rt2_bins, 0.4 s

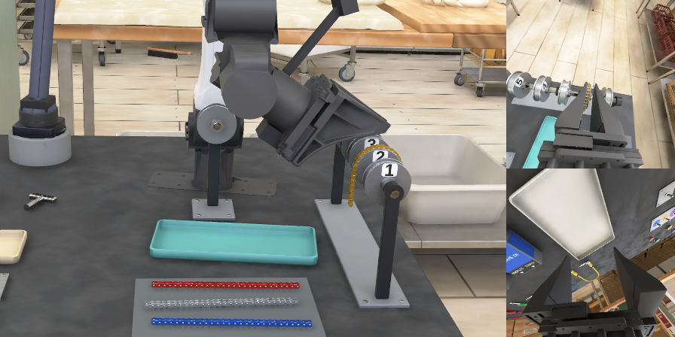R 350 -327 115, 31 29 -91, 3 95 31, 75. L 322 532 200, -18 81 -55, 98 22 0, 13. Camera 1287 473 489, -93 -8 -35, -11 99 4

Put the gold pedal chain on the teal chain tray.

0 128 128 128 128 128 128 0 126 128 114 128 128 127 211
